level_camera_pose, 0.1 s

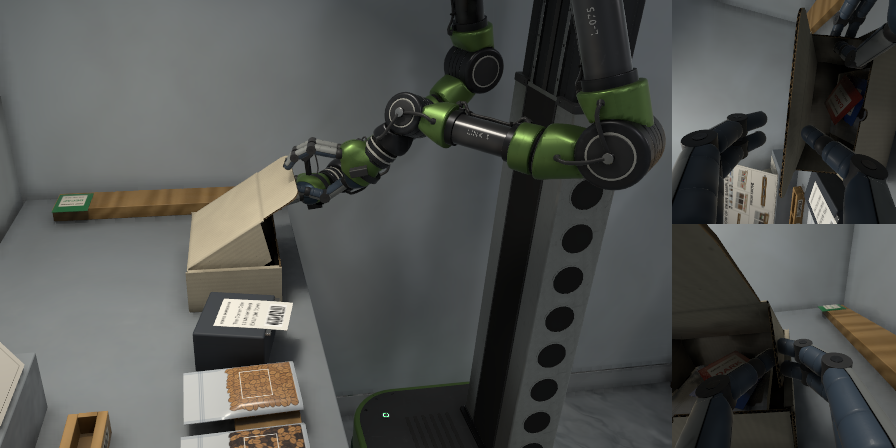R -148 548 1215, -98 13 -18, -18 1 98, 0, tips 0 -13 145, 12 0 145, -12 3 140. L -60 447 1093, -97 24 5, 24 97 4, 35, tips 0 26 145, 12 -25 146, -12 -26 147. Base. Camera 1463, 1 45 89, 100 -3 0
R463637554402513482482501598000t500500500i500500500m500500500 L485612523403524505524597504035t500500500i500500500m500500500 B500500500

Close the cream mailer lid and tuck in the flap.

R463637554402513483482500598000t500515494i500474483m500497498 L481613523403524505524597504035
